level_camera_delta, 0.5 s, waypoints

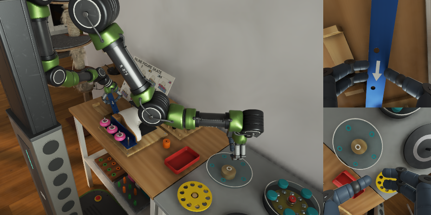R 319 738 756, 0 100 0, 10 0 -100, 18, tips 0 -18 130, 12 17 131, -12 17 130. L -299 916 1397, 0 100 5, 94 -2 35, 25, tips 0 20 129, 12 -22 132, -12 -22 131. Base. Camera 960, 2 56 83, 100 -3 0

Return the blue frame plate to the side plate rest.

R500500500500500500501t500500500i500499500m500500500 L432504478497464498485t500486491i500512495m500511495 B500500500
